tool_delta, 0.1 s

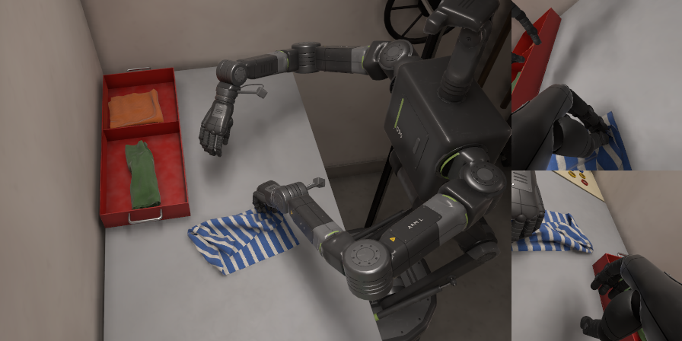R -100 1116 967, -5 99 -13, -37 -14 -92, 40, tips 15 19 124, 21 74 126, 4 75 126, -13 75 122, -28 76 109. L 53 1211 814, -1 100 2, 50 2 -87, 0, tips 16 -38 125, 22 -50 126, 7 -51 126, -12 -48 122, -28 -50 109. Base. Camera 1234, 0 79 62, 100 0 0

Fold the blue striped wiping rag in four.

R500500500t500500500i500501500l500500501 L500498499500500500515t500510498i499484501m498484500r499479500l499480501 B500500500
